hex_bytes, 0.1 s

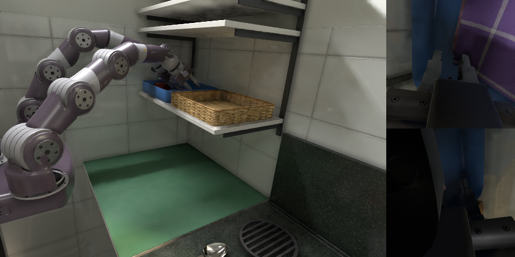R 14 172 1089, 61 65 46, 53 -76 37, 30. L -50 176 1168, 66 66 36, -55 75 -37, 29. Base. Camera 1415, 2 33 95, 100 -6 0

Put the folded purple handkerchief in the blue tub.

80F7F07187E37F47EE9C880A7FA73181A7FA80D9C9800800800
